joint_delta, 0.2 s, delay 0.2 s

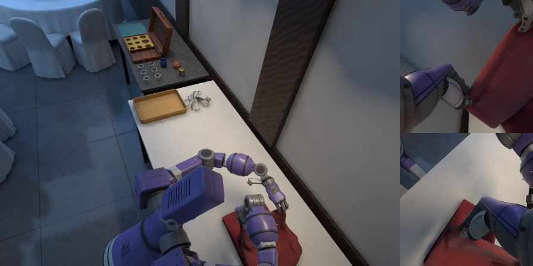R joints 145 37 -100 113 113 -79 -17, 412 -89 207, 0 -48 -88, 0 88 -48, 3, tips 15 33 125, 22 51 126, 5 52 124, -13 47 121. L joints 111 21 -75 66 132 -46 -78, 626 -92 205, 27 -54 -80, 14 84 -52, 2, tips 14 -33 124, 21 -50 126, 4 -50 127, -13 -48 122. Torso joints 380. Base. Camera -8 -449 1416, 28 60 -75, 92 -38 4

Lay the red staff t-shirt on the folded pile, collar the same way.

R490458479499480535531497t506546476i497474486m500491495r501495498 L470524517503508477465498t507458478i497526486m501515491r500501500 B500500500
